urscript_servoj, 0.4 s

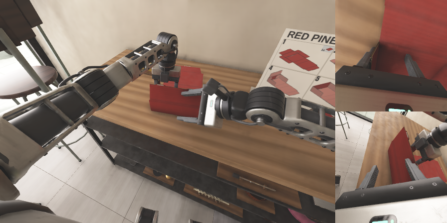R joints 65 43 -76 123 -124 39 -22, 417 25 961, 37 78 -51, 83 -2 56, 70. L joints 72 6 -55 44 -126 101 29, 583 118 875, -5 1 -100, 0 -100 -1, 73. Torso joints 380. Base. Head 11 47. Camera 115 16 1253, 67 14 -73, 20 -98 0
servoj([1.1295, 0.7573, -1.3302, 2.1548, -2.1605, 0.6776, -0.3773]) # right
rq_move(92) # right
servoj([1.2572, 0.1134, -0.9522, 0.7655, -2.1952, 1.7641, 0.5065]) # left
rq_move(85) # left
set_torso([0.380])
set_base([0.000, 0.000, 0.0000])
set_head([0.2003, 0.8194])

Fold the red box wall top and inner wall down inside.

servoj([1.0915, 0.7967, -1.3808, 1.9535, -1.4438, 0.3532, -1.1654]) # right
servoj([1.2468, 0.0841, -0.9804, 0.7030, -2.2150, 1.7444, 0.4942]) # left
rq_move(82) # left
